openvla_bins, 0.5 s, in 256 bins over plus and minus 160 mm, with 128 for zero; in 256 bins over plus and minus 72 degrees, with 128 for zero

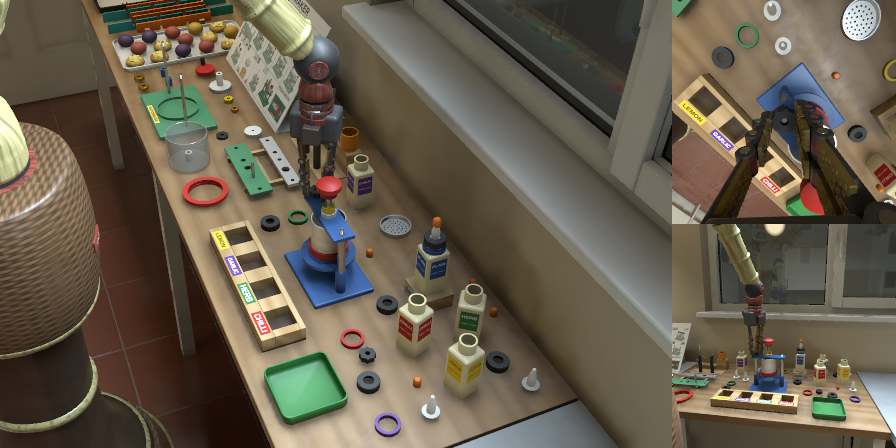R -39 -74 1598, -2 77 64, 98 16 -16, 26. Base. Camera 2001, 1 -77 -64

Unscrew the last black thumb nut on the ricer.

128 128 128 129 50 63 43 128 128 128
